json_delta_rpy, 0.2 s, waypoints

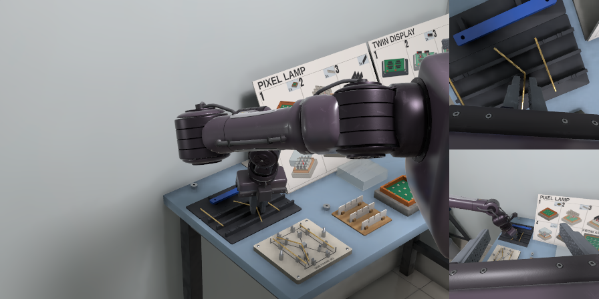R 429 -10 463, 49 79 -37, 85 -53 -2, 110. L 531 337 24, 27 4 -96, 14 -99 0, 13. Base. Camera -803 468 991, 86 -3 -51, -4 -100 0

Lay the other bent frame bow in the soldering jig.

{"left": {"position": {"x": 0.4, "y": -0.2, "z": 0.1}, "rotation": {"roll": 0.0, "pitch": -0.1, "yaw": 0.0}, "grip": 0.00}, "base": {"forward": 0.1, "left": -0.2, "turn_left": 0.0}}
